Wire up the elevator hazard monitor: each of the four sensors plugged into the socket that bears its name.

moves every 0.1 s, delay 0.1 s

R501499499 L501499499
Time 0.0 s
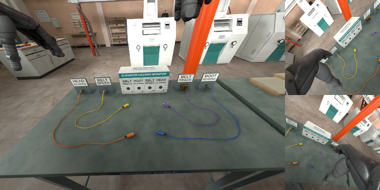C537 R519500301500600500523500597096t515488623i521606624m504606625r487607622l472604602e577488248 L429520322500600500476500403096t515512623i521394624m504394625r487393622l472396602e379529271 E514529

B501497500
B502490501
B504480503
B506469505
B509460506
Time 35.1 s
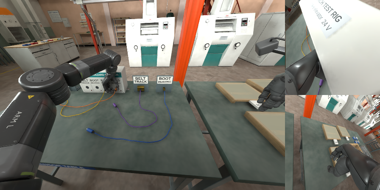C537 R597558307499600501572500569026t515526624i521567625m504567625r488568622l472570609e629526229 L452593389531595500595469493023t515473625i521435625m504435625r488435622l472433609e426540315 E514529

L494483490t500501500l500498500e492488496
L494478480
L496477471500501500500
L499478463500504501500
L502478459501507502500
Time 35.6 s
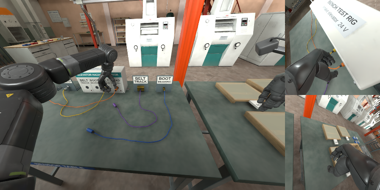C537 R597558307499600501572500569026t515526624i521567625m504567625r488568622l472570609e629526229 L450585380531595500595469492026t515474624i521432625m504433625r488432621l472430609e419535311 E514529

L504479463502512503500
L504481470502516503500
L504484477502519504500e485490487
L504485481503519504500
L503485483503519504500
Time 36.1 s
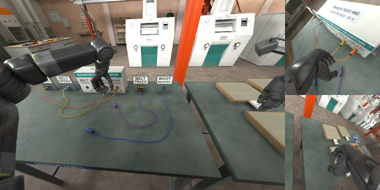C537 R597558307499600501572500569026t515526624i521567625m504567625r488568622l472570609e629526229 L451576365525597497591475468026t515474624i521432625m504433625r488432621l472430609e407530303 E514529

L503486483503519504500
L503486483503519504500
L504486483503519504500
L503486483503518504500
L503486482503519504500
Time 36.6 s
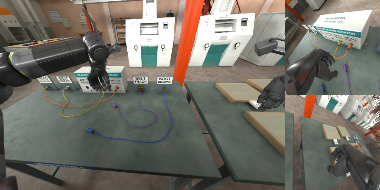C537 R597558307499600501572500569026t515526624i521567625m504567625r488568622l472570609e629526229 L453570357517598496578484439026t515474624i521432625m504433625r488432621l472430609e401528298 E514529

L503486482503519504500e489496488
L503485482503519504500
L503486483503518504500
L504485483503518504500
L504486483503518504500
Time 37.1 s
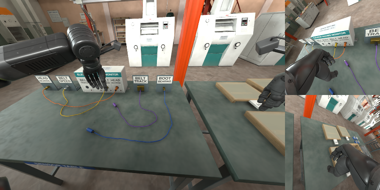C538 R597558307498600501572500569026t515526624i521567625m504567625r488568622l472570609e629526229 L454562349509600497555493417026t515474624i521432625m504433625r488432621l472430609e395526292 E514529

L503487483503518504500
L502489486503514503500
L501492490502510502500
L501495494
L500498497500502500500
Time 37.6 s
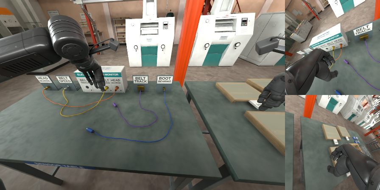C537 R597558307499600501572500569026t515526624i521567625m504567625r488568622l472570609e629526229 L455558342503600500533499406026t515474624i521432625m504433625r488432621l472430609e391527288 E514529

L500499499
hold
hold
B500501500
B500505501
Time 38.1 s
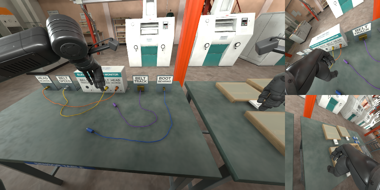C538 R597558307499600501572500569026t515526624i521567625m504567625r488568622l472570609e629526229 L455557342503600500533499406026t515474624i521432625m504433625r488432621l472430609e391527288 E514529

B500511503
B500518505
B500525507
B500530508
B500535509
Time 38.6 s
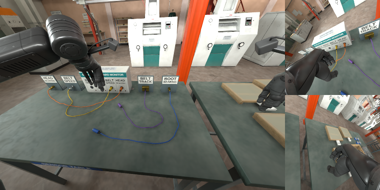C537 R597558307498600501572500569026t514526624i521567625m504567625r488568622l472570609e630526229 L455557342503600500533499406026t515474624i521432625m504433625r488432621l472430609e392527288 E514529

B500540510
B500545511
B500550513
B500554514
B500558515
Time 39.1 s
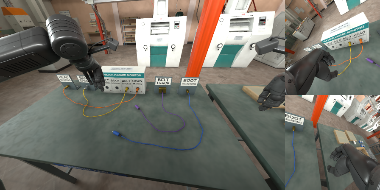C537 R597558307498600501572500569026t515526624i521567625m504567625r488568622l472570609e631526228 L455557342503600500533499406026t515474624i521432625m504433625r488432621l472430609e393527288 E514529

B499561516
B499564516
B499567517
B500569518
B499569518
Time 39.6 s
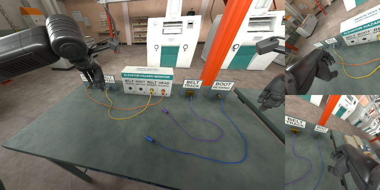C537 R597558307498600501572500569026t515526624i521567625m504567625r488568622l472570609e632526227 L455557342503600500533499406026t515474624i521432625m504433625r488432621l472430609e394527288 E514529

B499570518
B499571518
B500571519
B500571518
B500570518
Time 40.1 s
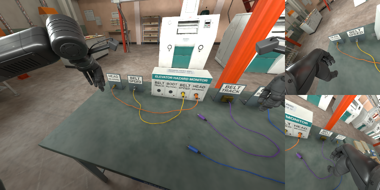C537 R597558307499600501572500569026t515526624i521567625m504567625r488568622l472570609e633526227 L455557342503600500533499406026t515474624i521432625m504433625r488432621l472430609e395527288 E514529

B499568517
B499566517
B499562516
B500558516
B500554514
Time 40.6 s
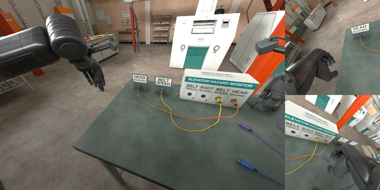C538 R597557307499600501572500569026t515526624i521567625m504567625r488568622l472570609e633526227 L455558342503600500533499406026t515474624i521432625m504433625r488432621l472430609e395527288 E514529

B500551513
B499548512
B500542511
B500537509
B500532508
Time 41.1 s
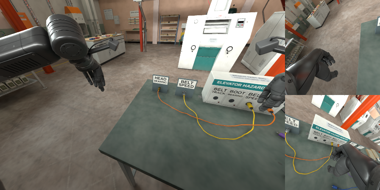C538 R597557307499600501572500569026t515526624i521567625m504567625r488568622l472570609e632526228 L455558342504600500533499406026t515474624i521432625m504433625r488432621l472430609e394527288 E514529

B500526507
B500520506
B500514504
B500508502
hold
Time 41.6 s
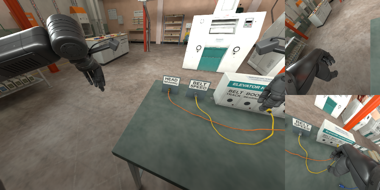C538 R597557307499600501572500569026t515526624i521567625m504567625r488568622l472570609e630526229 L456558342503600500533499406026t515474624i521432625m504433625r488432621l472430609e392527288 E514529

hold
hold
hold
hold
E499500
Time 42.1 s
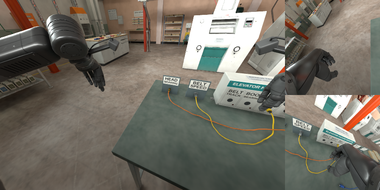C537 R597558307498600501572500569026t515526624i521567625m504567625r488568622l472570609e629526229 L455557342503600500533499406026t515474624i521432625m504433625r488432621l472430609e391527288 E514529

E486502
E459506
E425511
E398516
E386518
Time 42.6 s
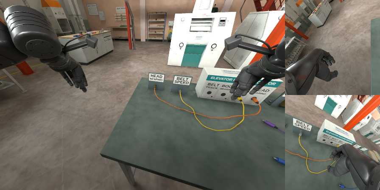C539 R580557324498600501558500582026t515526624i521567625m504567625r488568622l472570609e627525253 L435557331503600501550499414026t515474624i521432625m504433625r488432621l472430609e381526266 E503530

E392516
E417512
hold
hold
hold
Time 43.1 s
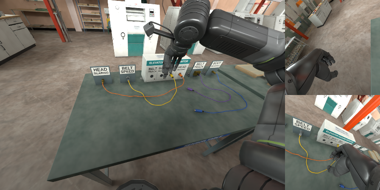C543 R530556349498600500516500599026t515526624i521567625m504567625r488568622l472570609e603524306 L396555291502600502583499445026t515474624i521432625m504433625r488432621l472430609e378525209 E476534

hold
hold
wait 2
R510504503500502500500
R521509509500504500500
R535516515501506500500
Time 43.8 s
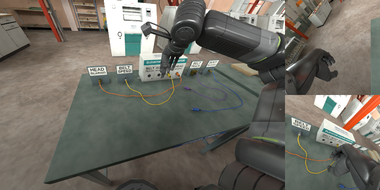C543 R531557351498600500516500599026t515526624i521567625m504567625r488568622l472570609e603525307 L396555290502600502584499446026t515474624i521432625m504433625r488432621l472430609e378525208 E476534

R543520519501507500500
R547523521501508500500
R547523522501509500500e522523486
R548524522501509499500e522522484
R547522521501509499500
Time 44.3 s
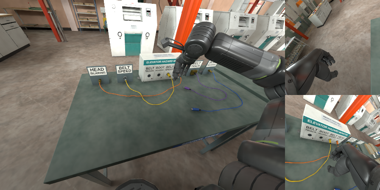C543 R552568361498600501529499596026t515526624i521567625m504567625r488568622l472570609e614536302 L396555290502600502584499446026t515474624i521432625m504433625r488432621l472430609e378525208 E476534

R547522521501509499500
R547523521501509500500
R547523521501508500500
R547522521501508499500
R546522521501509499500
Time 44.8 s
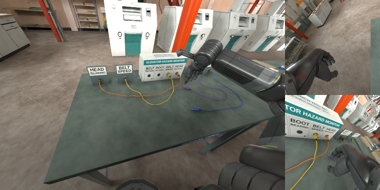C543 R576580372499600502543498590026t515526624i521567625m504567625r488568622l472570609e622547295 L396555290502600502584499446026t515474624i521432625m504433625r488432621l472430609e378525208 E476534

R544521520502509499500
R534516516502507500500
R524510511501504500500
R512505505
R504501501
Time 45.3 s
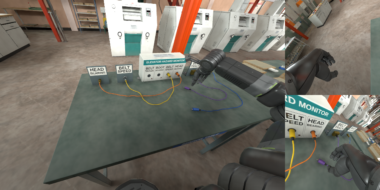C543 R593588381499600504552497585026t515526624i521567625m504567625r488568622l472570609e624551292 L396555290502600502584499446026t515474624i521432625m504433625r488432621l472430609e377525208 E476534

hold
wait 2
R500498499500501500500
R499500499
R497506501
R494513502
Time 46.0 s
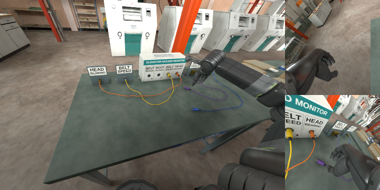C543 R594589381500600504553497585026t515526624i521567625m504567625r488568622l472570609e624552292 L396555290502600502584499446026t515474624i521432625m504433625r488432621l472430609e378525208 E476534

R492520503
R492522503
R495520501e498499504
R498515500501500499500e500499501
R500509499e501499500
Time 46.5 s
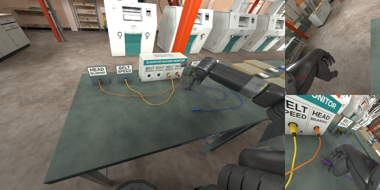C543 R591598383500600504553497585026t515526624i521567625m504567625r488568622l472570609e623552294 L396555290502600502584499446026t515474624i521432625m504433625r488432621l472430609e378525208 E476534

R500507499
hold
hold
Rt501500500
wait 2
Rt501504500i500496500m500495500r500495500l500495500
hold
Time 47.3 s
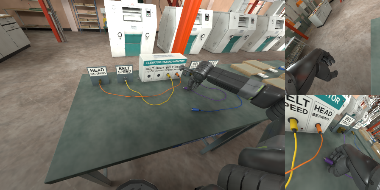C542 R591602383500600504553496585026t514526624i521567625m504567625r488568622l472570609e623552294 L395556290502600502584499446026t515474624i521432625m504433625r488432621l472430609e377525208 E476534

Ri500495500m500495500r500495500l500495500
Rt500504500i500495500m500495500r500495500l500495500
Ri500495500m500495500r500495500l500495500
R500500499t500504500i500495500m500495500r500495500l500495500
Rt500504500i500495500m500494500r500495500l500495500
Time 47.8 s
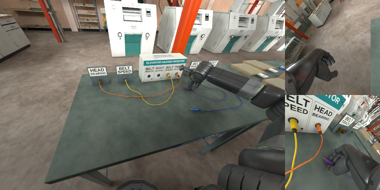C542 R591602383500600504553496585014t515530624i521560625m504559626r488560622l472561609e623552294 L395556290502600502584499446026t515474624i521432625m504433625r488432621l472430609e378525208 E476534

Rt500499500i500500499m500497500r500495500l500495500
Rt501509497i500495498m500498498r500495500l500496500
Rt502517494i499491496m500497497
Rt502524492i499488496m500495497
Rl501499500
